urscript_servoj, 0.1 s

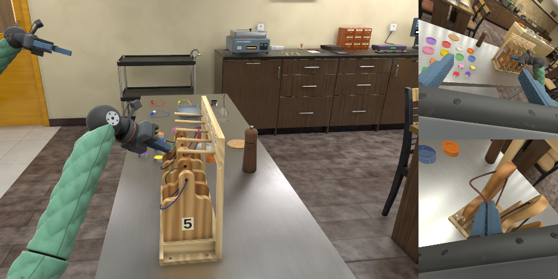R joints 8 45 13 126 -153 82 -10, 709 -566 185, 79 -25 -56, 11 -84 53, 1. L joints 53 37 -27 113 -89 57 3, 780 89 410, 35 -91 -20, -87 -40 29, 110. Torso joints 618. Camera 69 -1226 583, 73 57 -38, 61 -79 1
servoj([0.1389, 0.7918, 0.2214, 2.1925, -2.6771, 1.4317, -0.1796]) # right
rq_move(252) # right
servoj([0.9164, 0.6405, -0.4757, 1.9770, -1.5589, 0.9946, 0.0472]) # left
rq_move(0) # left
set_torso([0.618])

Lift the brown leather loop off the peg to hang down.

servoj([0.1401, 0.7921, 0.2211, 2.1911, -2.6756, 1.4323, -0.1798]) # right
rq_move(184) # right
